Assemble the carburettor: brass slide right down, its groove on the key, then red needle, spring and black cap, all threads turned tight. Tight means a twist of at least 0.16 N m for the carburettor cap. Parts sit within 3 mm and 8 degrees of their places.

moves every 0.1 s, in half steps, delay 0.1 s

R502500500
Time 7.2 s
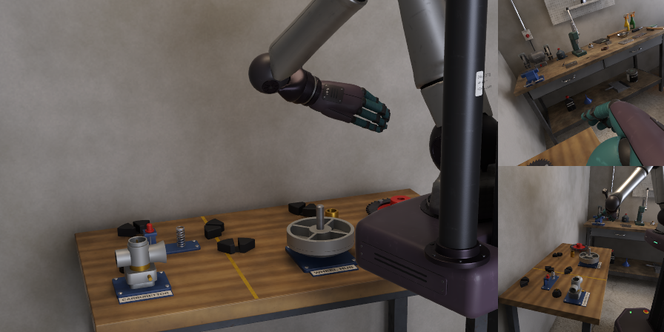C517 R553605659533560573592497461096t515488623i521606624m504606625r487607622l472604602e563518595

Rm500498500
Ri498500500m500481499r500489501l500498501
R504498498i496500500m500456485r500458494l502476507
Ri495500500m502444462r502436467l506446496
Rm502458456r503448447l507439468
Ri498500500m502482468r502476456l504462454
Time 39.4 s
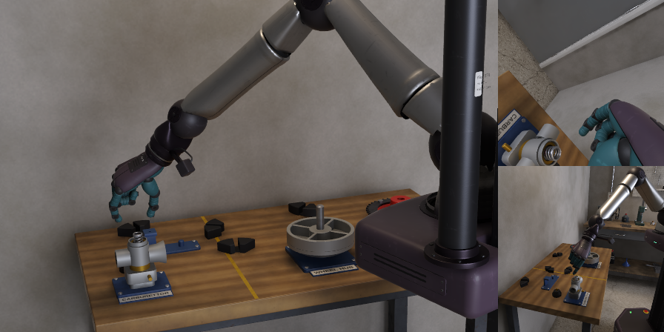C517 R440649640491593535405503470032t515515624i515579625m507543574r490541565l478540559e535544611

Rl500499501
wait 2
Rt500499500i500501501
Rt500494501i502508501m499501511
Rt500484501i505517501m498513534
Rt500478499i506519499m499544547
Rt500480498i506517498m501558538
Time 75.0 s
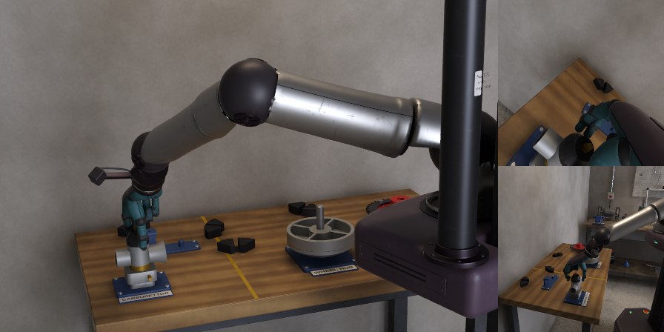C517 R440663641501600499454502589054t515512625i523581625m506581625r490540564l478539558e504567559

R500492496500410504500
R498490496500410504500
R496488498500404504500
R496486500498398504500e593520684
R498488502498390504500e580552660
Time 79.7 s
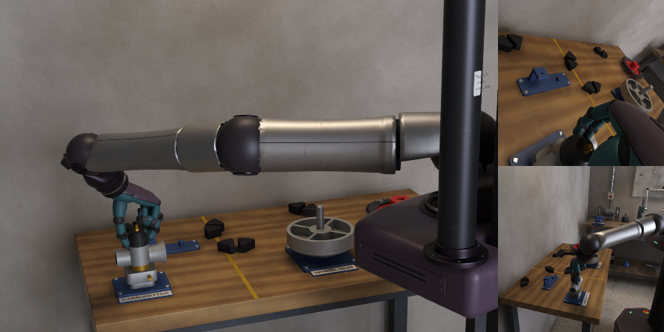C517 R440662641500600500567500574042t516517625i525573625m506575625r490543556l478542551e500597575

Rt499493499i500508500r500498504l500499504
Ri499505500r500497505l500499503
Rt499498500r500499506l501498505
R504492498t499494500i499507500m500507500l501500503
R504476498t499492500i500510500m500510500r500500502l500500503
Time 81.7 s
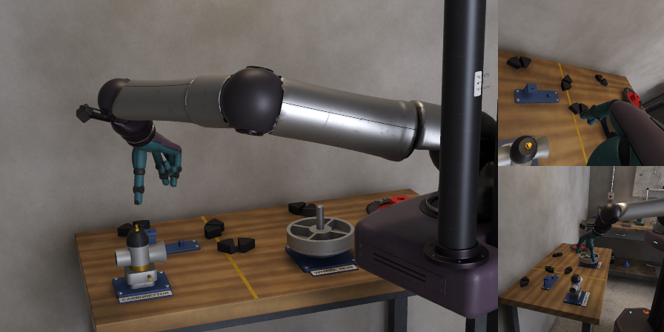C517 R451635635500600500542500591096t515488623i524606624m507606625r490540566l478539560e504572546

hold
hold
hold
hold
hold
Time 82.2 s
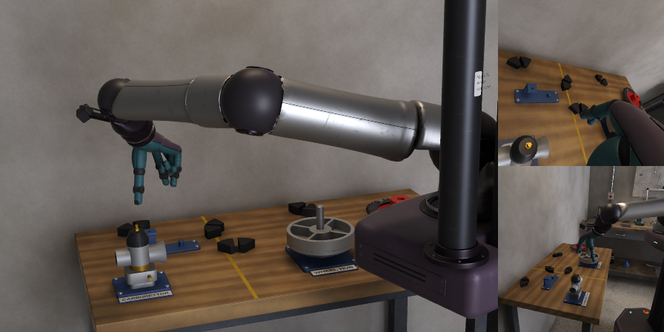C517 R451635635500600500542500591096t515488623i524606624m507606625r490540566l478539560e504572546

done
